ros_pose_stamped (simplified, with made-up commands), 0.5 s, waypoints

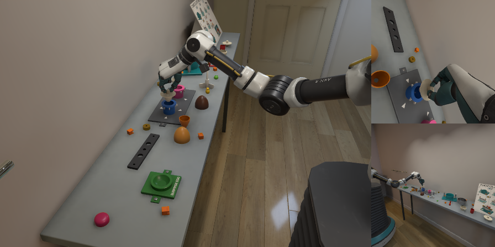R 617 -513 912, 19 -28 -94, 87 50 2, 1, tips 15 36 124, 16 60 125, 7 45 62, -10 43 56, -22 42 50. Base. Camera 344 439 1403, 18 -82 -55, -98 -21 0
pose: {position: {x: 0.6167, y: -0.5133, z: 0.9122}, orientation: {x: 0.494, y: 0.852, z: -0.077, w: 0.153}}
gripper: {position: 0.0012}
thumb: {thumb_x: 0.0152, thumb_y: 0.0364, thumb_z: 0.1237}
index: {index_x: 0.0156, index_y: 0.0604, index_z: 0.1247}
middle: {middle_x: 0.0065, middle_y: 0.0449, middle_z: 0.0625}
ring: {ring_x: -0.0101, ring_y: 0.0434, ring_z: 0.0555}
little: {little_x: -0.0219, little_y: 0.0416, little_z: 0.0505}
base: {forward: 0.0000, left: 0.0000, turn_left: 0.000}

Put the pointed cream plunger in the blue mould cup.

pose: {position: {x: 0.6183, y: -0.5216, z: 0.9048}, orientation: {x: 0.501, y: 0.847, z: -0.080, w: 0.156}}
gripper: {position: 0.0000}
thumb: {thumb_x: 0.0164, thumb_y: 0.0461, thumb_z: 0.1205}
index: {index_x: 0.0166, index_y: 0.0514, index_z: 0.1219}
middle: {middle_x: 0.0065, middle_y: 0.0449, middle_z: 0.0624}
ring: {ring_x: -0.0102, ring_y: 0.0437, ring_z: 0.0554}
little: {little_x: -0.0215, little_y: 0.0416, little_z: 0.0504}
base: {forward: 0.0000, left: 0.0001, turn_left: 0.000}
